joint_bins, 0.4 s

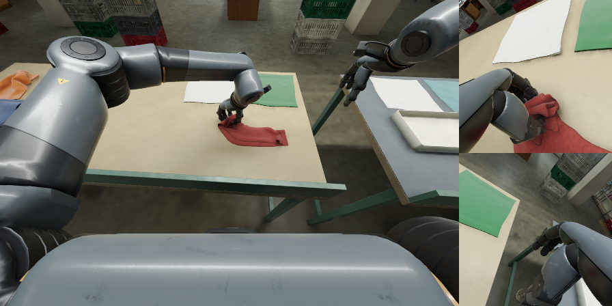R joints 115 107 -110 110 -98 62 -133, 529 -365 1000, -1 0 -100, 94 -33 0, 70, tips 17 4 123, 27 90 125, 6 90 124, -16 90 121. L joints 93 28 -93 74 -108 82 -71, 583 -18 821, -9 -8 -99, -76 -64 12, 26, tips 18 -33 120, 26 -72 124, 6 -79 123, -16 -81 121. Torso joints 561. Base. Head 0 58. Camera 119 0 1302, 53 0 -85, 0 -100 0

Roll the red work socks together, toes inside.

128 128 128 128 128 128 128 186 128 128 128 128 128 128 128 128 128 128 128 128 127 130 129 126 130 126 125 53 127 136 132 128 128 129 128 133 128 129 138 127 128 128 128 128 128 128
